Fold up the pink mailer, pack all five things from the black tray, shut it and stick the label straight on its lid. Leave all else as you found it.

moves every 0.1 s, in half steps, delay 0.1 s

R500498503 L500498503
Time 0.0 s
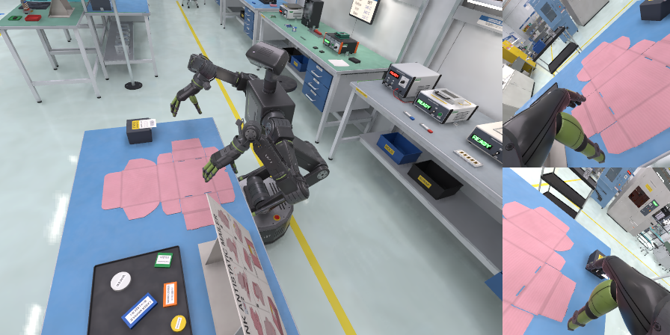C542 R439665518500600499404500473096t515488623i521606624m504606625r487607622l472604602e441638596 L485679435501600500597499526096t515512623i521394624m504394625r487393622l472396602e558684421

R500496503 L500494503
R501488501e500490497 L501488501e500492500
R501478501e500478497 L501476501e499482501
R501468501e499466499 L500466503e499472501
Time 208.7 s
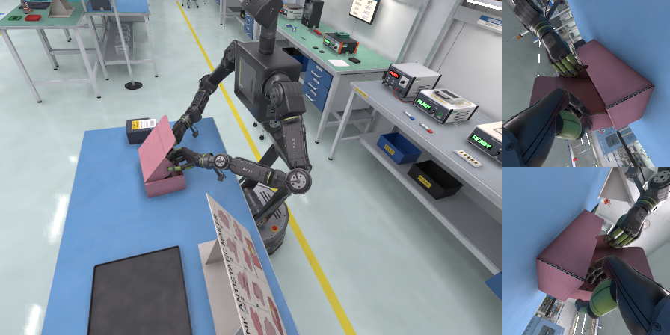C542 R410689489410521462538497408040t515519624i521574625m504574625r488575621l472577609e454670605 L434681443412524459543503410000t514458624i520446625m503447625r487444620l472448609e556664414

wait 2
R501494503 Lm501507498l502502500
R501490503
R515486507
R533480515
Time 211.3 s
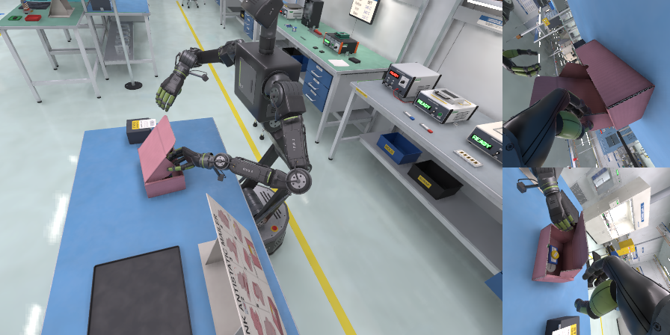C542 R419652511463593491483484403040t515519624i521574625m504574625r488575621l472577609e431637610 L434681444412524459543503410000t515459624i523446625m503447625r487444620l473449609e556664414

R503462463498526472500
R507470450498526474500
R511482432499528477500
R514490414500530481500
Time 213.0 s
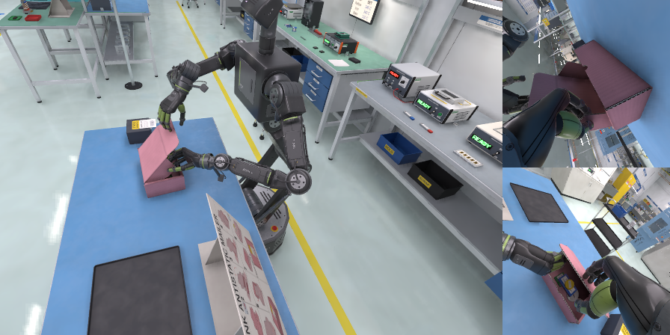C542 R435654475499600499434498425041t515519624i521576626m504574625r488575621l472577609e424641557 L434682444412524459543502410000t516459624i523446625m504447625r487444620l475449609e556664415

Ri501496499 Lt501490497i498505498m500502499l500501499
Lt500501500i500499500m500499500r500499500l500499500
R501500503i500496499 Lt500503500i501497500m500497500r500497500l500497500
Ri500497500 Lt500504500i501495500m500495500r500495500
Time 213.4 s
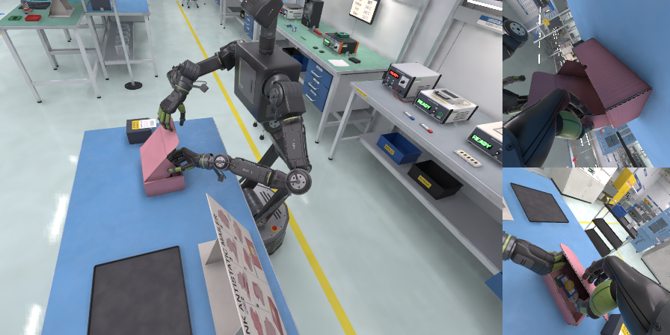C542 R435654475499600499434499425040t515519624i521574625m504574625r488575621l472577609e424641557 L434682444412524459543502410002t515462625i523445625m504445625r487443620l475448609e556664415

Lt500513499i500486500m500487500r500487501l499478500
Lt500528498i500476500m500479500r500474501l499473500
Ri500499500 Lt500535499i499469500m500468500r500467502l499465498
Lt500533500i499464499m500464500r500471502l497468493
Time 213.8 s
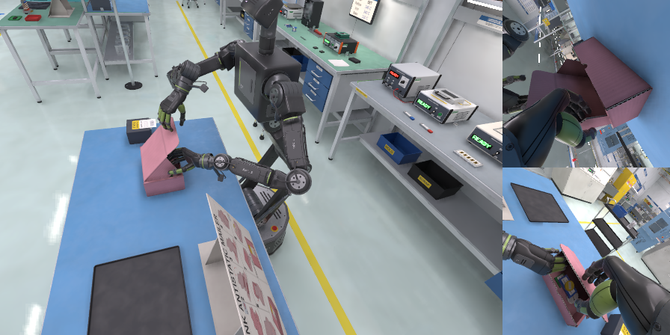C542 R435654475499600499434499425039t515519624i521573625m504574625r488575621l472577609e424641557 L434682444412524459543503410049t516487624i523421626m504423626r487418622l474420610e556664414

Ri499500500 Lt500523500i498473499m500473501r500479500l499478493
Lt500515498m500483499r500488499l499487495
Lr500492499
Ri500501500
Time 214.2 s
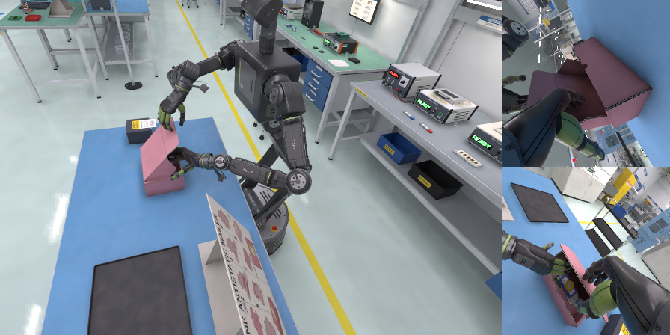C542 R435654475499600499434499425039t515519624i521573625m504574625r488575621l472577609e424641557 L434682444412524459543503410096t516511623i521395624m504395625r487396622l472396602e556664414

hold
hold
hold
Ri501500500
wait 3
L503496503
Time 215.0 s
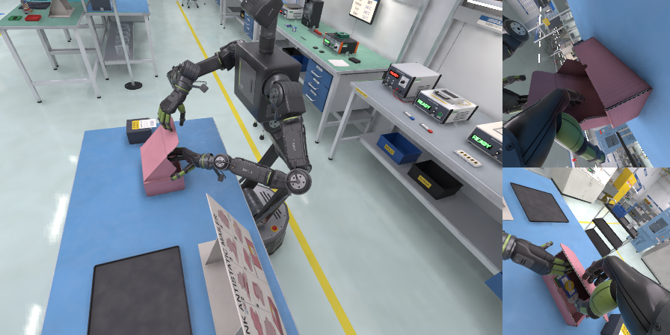C542 R435654475499600499434499425040t515519624i521575625m504574625r488575621l472577609e424641557 L434682444412525459543503410096t515513623i521394624m504394625r487393622l472396602e556664414

L516494509
L534490519
L547486525
L549484524
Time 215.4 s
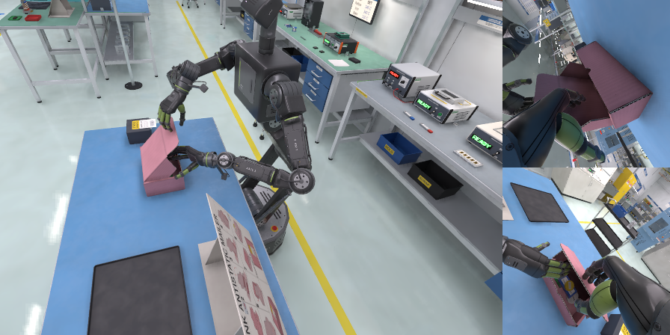C542 R435654475499600499434499425040t515519624i521575625m504574625r488575621l472577609e424641557 L440681447412525459543503410096t515513623i521395624m504394625r487393622l472396602e562664416

Ri500499500 L546482500502500492500
R501500503 L544480472508500482500
R512518508494500506500 L532484460509500478500
R529540513486502512500 L517488459508500482500
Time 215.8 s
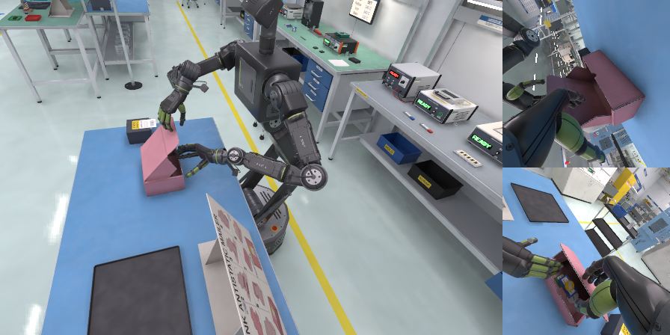C542 R436656476497600497434496425040t515519624i521574625m504574625r488575621l472577609e424643558 L449678442415536461543502410096t516513623i521394624m504394625r487393622l472396602e568650408

R540550519481502515500 L511490464507500483500
R541550521480500517500i499499500e518542537 L509490465505500483500
R538552520482500517500e518538537 L507488458509500480500l499501501
R532556518483500515500 L502484453512498476500l497501501e486422471
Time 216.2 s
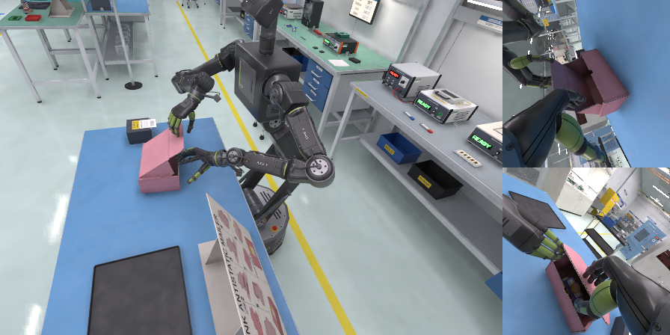C542 R443664478486598484434478428042t515519624i521579626m504574625r488575621l472577609e427650564 L452678435420548463542500409096t516513623i521395624m504394625r488394622l475396602e566639402

R527554513483500515500i500494500 L497484449512494474500l497500500
R524554510483500515500 L485486453513492471500l499499500
R523558507486500512500i501497500 L473484464516490469500l500499499
R522558505e524530518 L463484478517490467500
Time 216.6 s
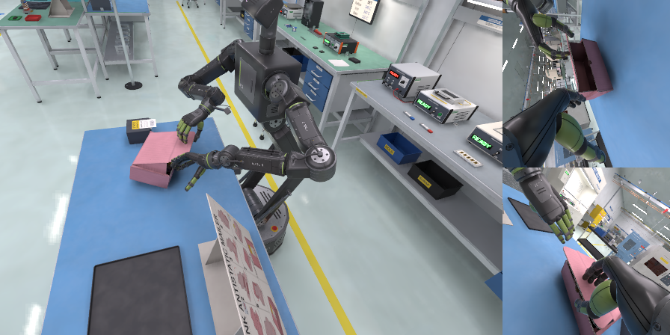C542 R449678480474592470438460432040t515519624i521573626m504574625r488575621l472577609e434661574 L449676424436568466547500412096t516513623i521395624m504394625r487394622l472397603e560626396

R518558502499500502500e518522508 L455486482517488467500
R514556496i500501500m499500500e518522503 L450486484516486469500l500501501
R512554495500500500500t499501500i500502500e518520503 L450486486514486469500
R510552495t499502500e516518503 L447486488514486469500l500500501
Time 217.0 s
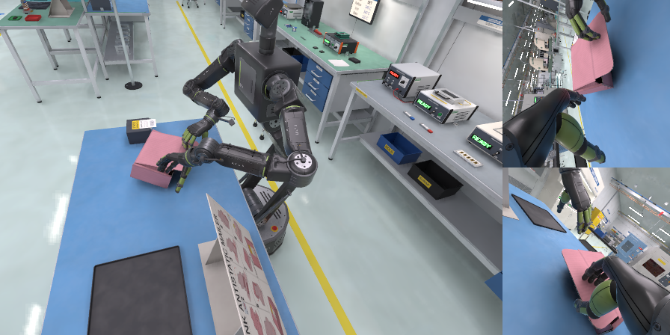C542 R452690479472591470439459432040t515518624i521573626m504575625r488575621l472577609e438666575 L439674419458585469554497416096t516513623i521395624m504394625r487394622l472396603e543633396

R506542495m500500501 L447486488514484469500
R503522497 L447488490514484469500l500499499
R502504501 L447490496513484471500
Rt500499500r500501501 L444494505513484471500
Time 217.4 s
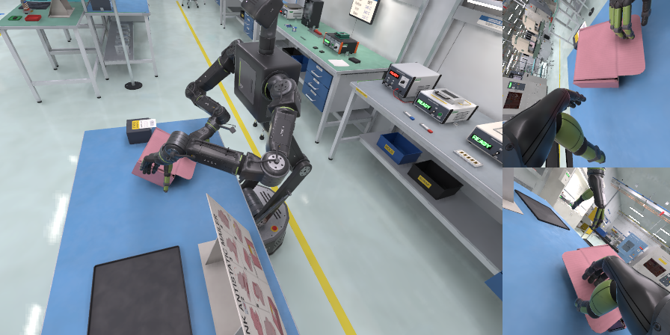C542 R453696478472591470439459432039t515520624i521574626m504575626r488574621l472577609e440668575 L428672417483595476562491422096t516513623i521395624m504394625r487394622l473398604e522635399

L443500520513482473500
Rr499501501 L445508541511478478500
L447516557509476484500
L454520567507478490500
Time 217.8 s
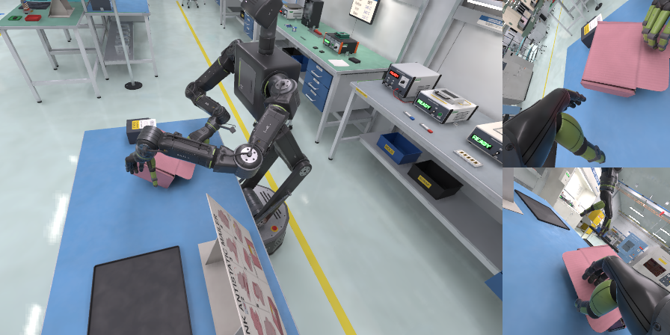C542 R453696478472591470439459432040t515519624i521574626m504575626r487575622l472577609e440668575 L417675425503599484572486432096t516513623i521395624m504394625r487394622l473399604e504634406

L460522573504480493500e452504533
L462524574504480493500
L462524574506480495500
Rr501500500 L468532568506484495500i501499500
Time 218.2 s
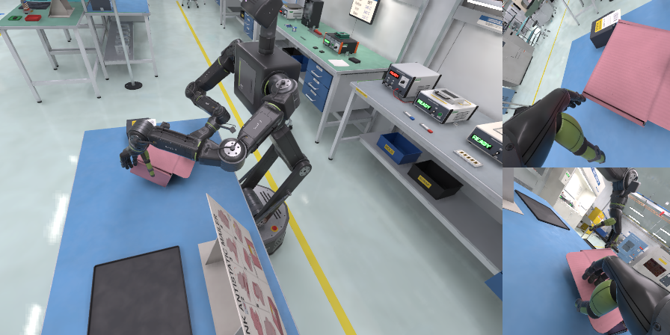C542 R453696478472591470439459432040t515519624i521574626m504575626r487575622l472577609e440668575 L408680440511599489581484443096t516513623i520395624m504394625r487394622l473399604e494636414

L477540554503488497500
L493546529501494498500
L507546513500498500500
Rm501500499 L517534507
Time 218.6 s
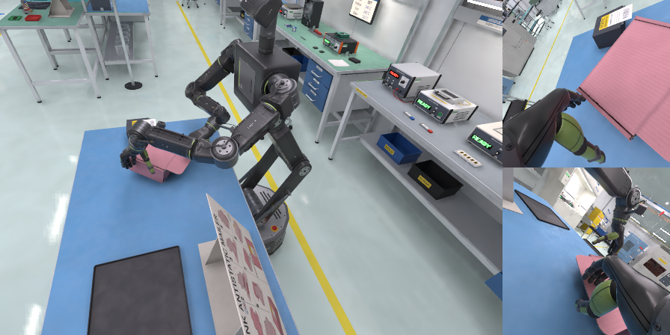C542 R452696478473591470439459432040t515519624i521574626m504575626r488576622l472577609e440668575 L405690448514599491584483448096t516513623i521394624m504394625r487394622l473399604e491641419

L517518507
L511506506i501500500
Rr500499500
hold
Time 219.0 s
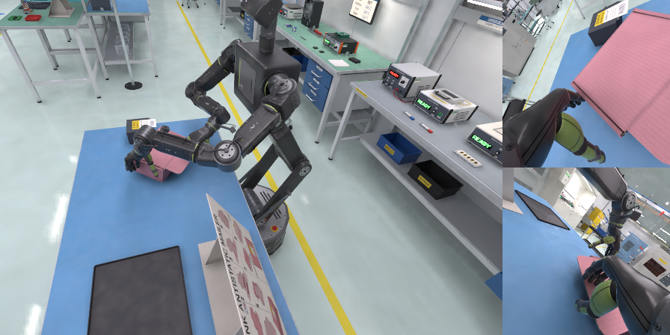C542 R453696478472591470439459432040t515519624i521574626m505575625r488575622l472577609e440668575 L407692448514599491584484448096t516513623i521394624m504394625r487394622l473399604e492642418

hold
R500500500500502500500r499499499 L492498525500514500500
R500500500500506500500 L483498549500530500500
R500500500498506499500 L478498562500536500500
R498498499500506500500 L479498560500536500500
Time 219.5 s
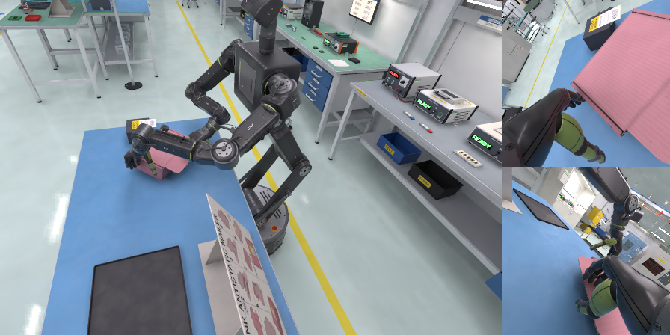C542 R453696478472591471437459434040t515519624i521574626m505575625r487573621l472577609e441668574 L405692455513599490576484437096t516513623i521394624m504394625r487394622l473398604e487642424

R498500499500506500500r500502501 L478498558500536500500i502500500
R501500498500506500500 L478498558499536502500
R502500501500506500500 L480496557499534502500
R501498498500506500500 L480496557500534500500
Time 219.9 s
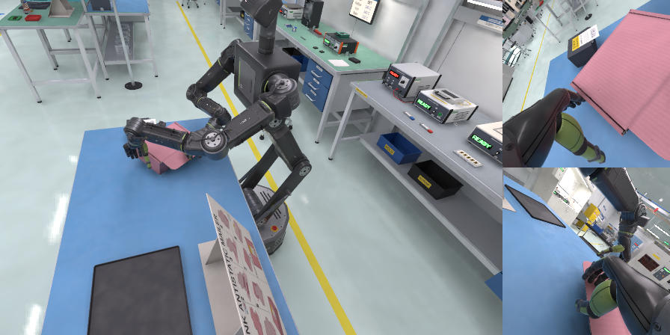C542 R452696478470591472434459437040t515519624i521574626m505575625r487575621l472577609e443670572 L399693467509599487556484419096t516513623i522396625m504394625r487394622l473398604e478640435

R501498498500506500500 L480496557502534501500
R501498498500510500500 L481496553501532503500i500497499e459470565
R499500496500520500500m499499501 L490498532499520502500e472474542
R497500491500530500500 L497496510e490490518
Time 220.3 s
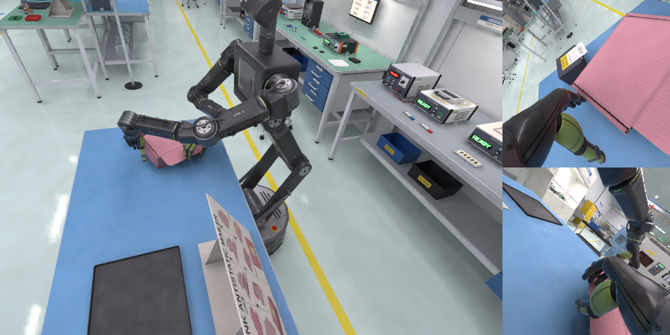C542 R451696477468591474430459442040t515519624i521574626m505575625r487576622l472577609e445672569 L395692479505599486535485408096t516513623i522395625m504394625r487394622l473398604e470635447

R496500486500536500500r501499500 Li499498499e499502504
R494500486500538500500 L505498497500500500500
R493502489500538500500m500501500 Li499500500
R493500489500536500500
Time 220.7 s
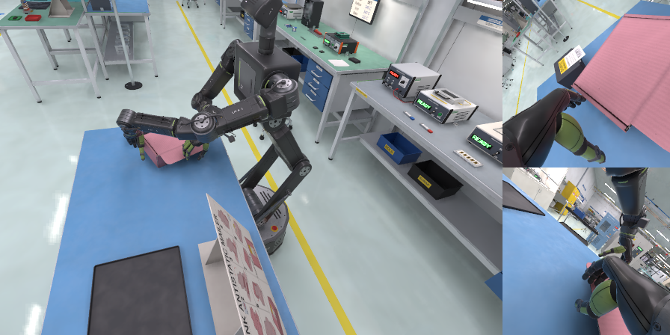C542 R450696475463591483417459463039t515519624i521574626m504573625r488576621l472577609e453676558 L395693479505599485534484407096t516513623i521395625m504394625r487394622l472398603e470635448

R495500490500532500500m500502500r500499500e548518461
R494502492500528500500m500503500e553522471
R494510498500518500500e539518489
R492518504r500498501e519512506
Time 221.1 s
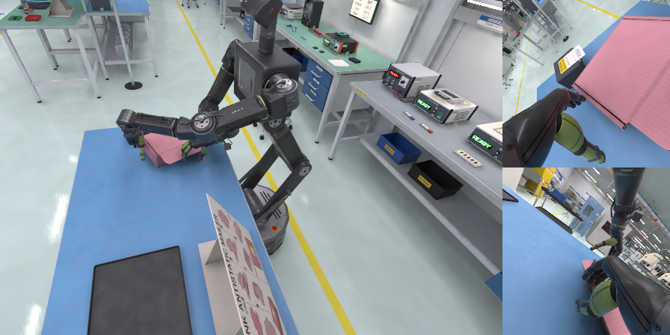C542 R448697473460591492410460483040t515519624i521574626m504573625r488576621l472577609e463680551 L395693479505599485534485407096t516513623i521394624m504394625r487394622l472398603e470635448

R490520505m500502500e506506514
R488518505r499498501
R488516505m500499500r499499500
R490512505
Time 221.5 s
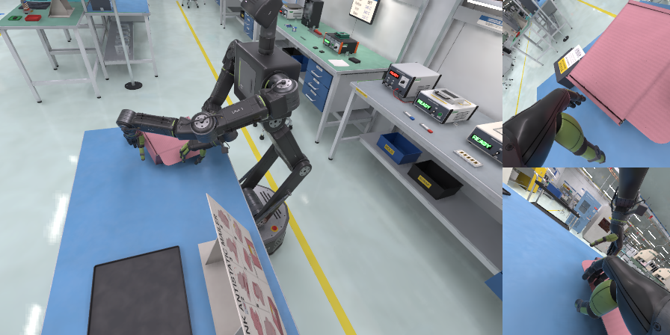C542 R446701474460591493410459484041t515519624i521574626m504576625r488574622l472577609e463681553 L395693479505599485534484407096t516513623i521394624m504394625r487394622l472398603e470635448

R497508503
R506504500
R520500496r499501499
R534496492e527508488
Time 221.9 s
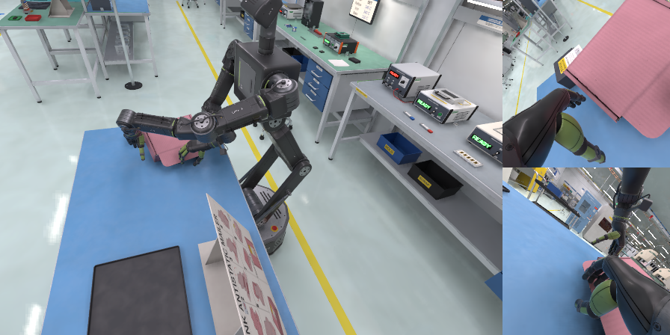C542 R446702474460591493410459484040t515519624i521574626m504575625r487574622l472577609e464682554 L395693479505599485534484407096t516513623i521394624m504394625r487394622l472397603e470635448

R543494490
R543492490
R541490490r501500500
R535490490
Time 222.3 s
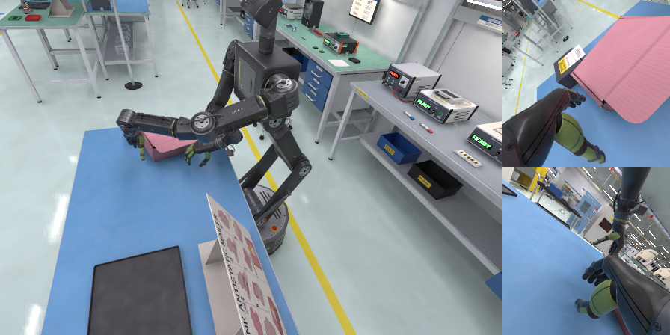C542 R454701472460591493410459484040t515519624i521574626m504575625r487575621l472577609e470683550 L395693479505599485534484407096t516513623i521394624m504394625r487394622l472397603e470635448

R522494496
hold
R502498501
hold
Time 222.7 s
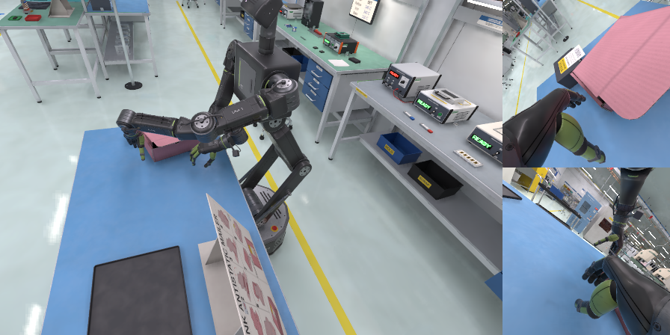C542 R458701471460591493410459484040t515519624i521574626m504575625r488575621l472577609e472683548 L395693479505599485534484407096t516513623i521394624m504394625r487394622l472397603e470635448

hold
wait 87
R494482505501492496500 L502478501502500501500
R489462507504484493500 L502458501e499476483
R484446510506476489500e478498518 L500448500503500503500e498470480
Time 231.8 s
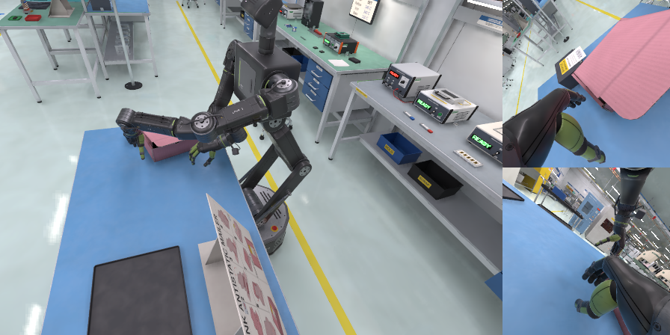C542 R457698471462592492410461480040t515519624i521574626m504575625r488575621l472577609e471683549 L395690479505599486534485407096t516513623i521394624m504394625r487394622l472397603e470635447

R480436510507470485500e477496520 L502448501
R477432512507468483500 L504448501504500501500
R475432513507468485500 L503448505
R475438519507468485500e450478514 L507454513504500501500
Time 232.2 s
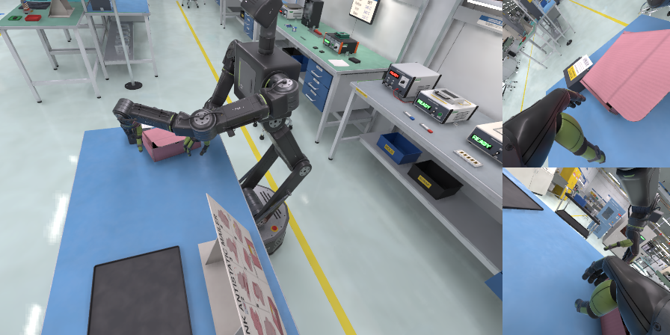C542 R452683473476597490414474456040t515519624i521574626m504575625r488575621l472577609e463681553 L395678479504599488534488407096t516513623i521394624m504394625r487394622l472397603e470628442

R476448530507468485500e443476522 L511462524506500502500
R475458540508470488500e449480534 L516478535506500502500
R474468550508468488500 L518490541506500502500
R471478564509466490500 L519498546506500502500
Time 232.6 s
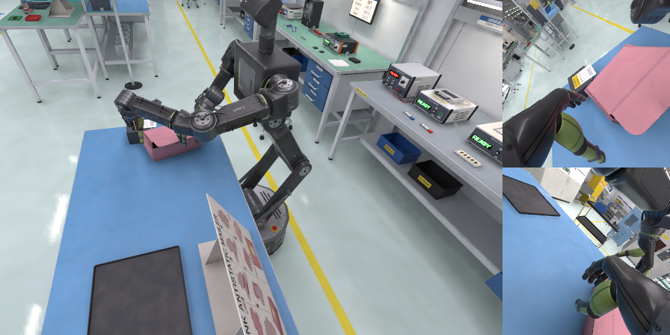C542 R447674482489599491426486435040t515519624i521574626m504575625r488575621l472577609e452676560 L397673486502600493534492406096t516513623i521394624m504394625r487394622l472397603e471629440

R472488575509468492500 L519500548506500502500
R473492580509468492500 L520500548504500501500
R472496581509468490500 L521500546504500501500
R470500583509468492500 L522502545506500502500
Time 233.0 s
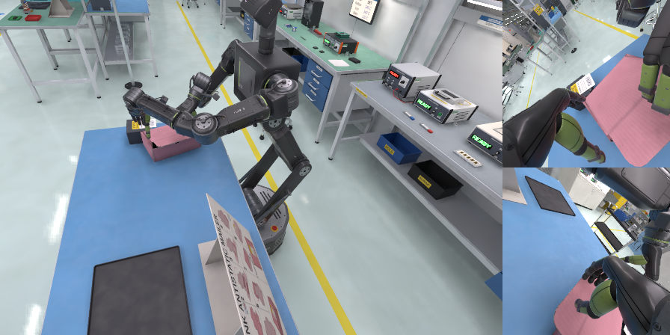C542 R441673497495600495441493420040t515519624i521574626m504575625r488575621l472577609e448674575 L401673495501600495534495406096t516513623i521394624m504394625r487394622l472397603e472631440

R469506585508468494500 L520502544506500502500
R472512581506472495500 L517512539506500502500
R475518578503476497500 L515524532e502516507
R478526571501480498500 L510536516e503514505
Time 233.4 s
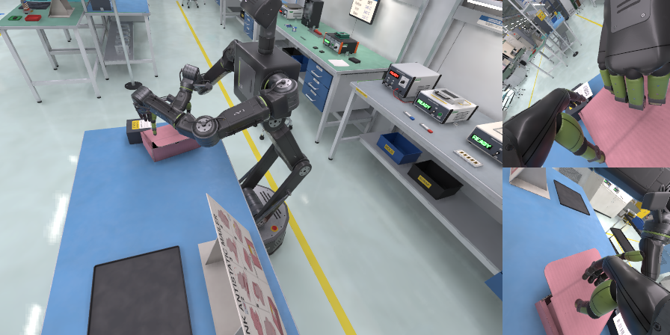C542 R434675517500600500463500407040t515519624i521574626m504575625r488575621l472577609e449666605 L405676505500600499535499406096t516513623i521394624m504394625r487394622l472397603e473635441

R482532557500486500500 L505540504
R490540532500492500500 L503538497
R497544510 L503528497
R502538501 L503524497
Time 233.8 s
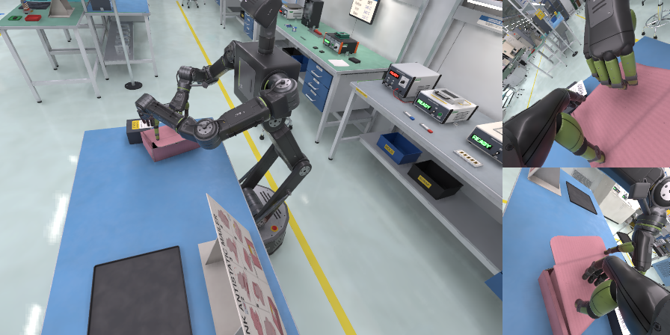C542 R430684526500600499469499405040t515519624i521574626m504574625r488575621l472577609e455662617 L405684505500600500535500406096t516513622i521394624m504394625r487394622l472397603e474639442

R503528499 L503524499
R503524499 L502522501t499499500
R502522501 L502518501
R502514501 L503512499
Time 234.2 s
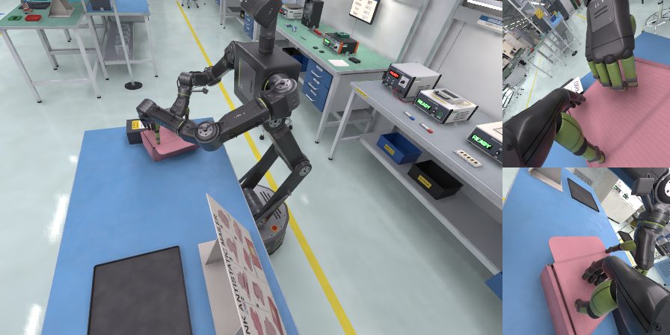C542 R431690525500600499469499405040t515519624i521574625m504574625r488575621l472577609e458664618 L405689505500600500535500406096t515512622i521394624m504394625r487394622l472397603e474641443

hold
Rt500501500
Ri499500500
Lt500500501m501500501
Rt501501500i499501500
hold
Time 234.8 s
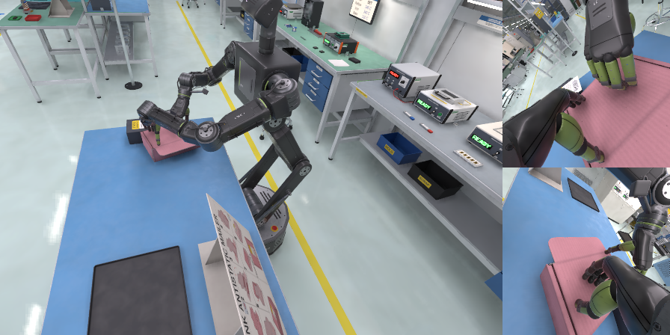C542 R431690525500600499469499405040t514519624i521574625m504574625r488575621l472577609e458664618 L405690505500600500535500406096t515512623i521394624m504393625r487394622l472397603e475642443

R502506501
L503500499
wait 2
L503502499m500501500
R503506499502498501500 L504506495500500500500
R506506487502494501500t501501500 L510506480500494500500
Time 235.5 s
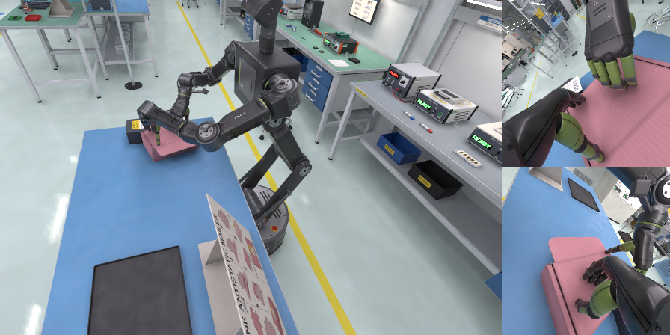C542 R431690525500600499470499405040t515519624i521574625m504574625r488575621l472577609e458664618 L405690505500600501535501406096t515512623i521394624m504393625r487394622l472397603e475642443

R510506476500488500500 L520504462498486499500
R516506463501480498500t501503500 L528504444498480499500
R516506457500476500500t502506500 L533504435498476499500t501501500m500504501
R513506458500474500500i501500500 L533504435498474499500m500505501
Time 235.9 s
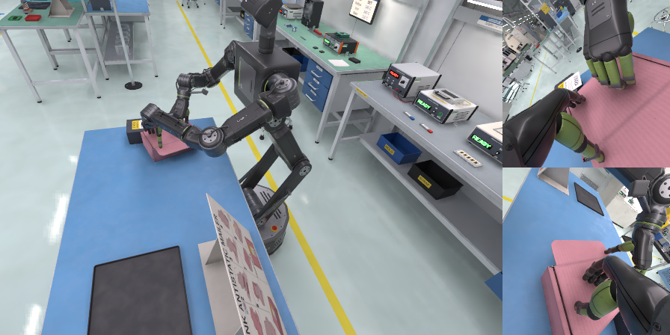C542 R432690520500600500480500402042t514516624i520572625m504574625r488575621l472577609e454666611 L409690498499600501545501411096t515512623i521394624m504390624r487394622l472397603e482644431

R508506461500472500500t501510499i501498500m500498500 L530504438499472497500m500506501
R503506465500472500500t501511499 L528504446499470497500m500507501e540500454
R499506470500470500500 L524504449499470497500m500507502e538496458
R496506472498470499500t500507499i500502500m500501500 L523504453499472497500m499507502e537498463
